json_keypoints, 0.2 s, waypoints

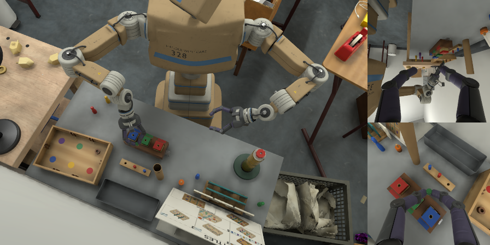R 493 -229 927, 53 19 -83, 35 -94 1, 6, tips 0 -11 145, 0 12 146. L 394 99 981, -1 -86 -52, 100 -1 0, 48, tips 0 32 146, 0 -32 146. Base. Camera 845 -24 2100, -36 0 -93, -5 100 2
{"right": {"points": [429.6, -252.2, 1026.1, 488.0, -216.8, 926.6, 497.3, -241.4, 926.7], "thumb": [0.0, -11.4, 145.2], "index": [0.0, 11.5, 145.8]}, "left": {"points": [394.5, 201.9, 1043.0, 427.8, 98.9, 981.0, 359.9, 99.3, 981.2], "thumb": [0.0, 32.4, 145.7], "index": [0.0, -32.1, 146.2]}, "base": [0.0, 0.0, 0.000]}

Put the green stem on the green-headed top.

{"right": {"points": [405.7, -233.2, 1023.3, 462.7, -196.4, 923.8, 470.9, -214.7, 923.7], "thumb": [0.0, 1.7, 139.2], "index": [0.0, -8.1, 136.5]}, "left": {"points": [394.4, 201.9, 1043.2, 427.9, 99.0, 981.2, 359.6, 99.4, 981.3], "thumb": [0.0, 33.1, 145.8], "index": [0.0, -32.4, 146.2]}}
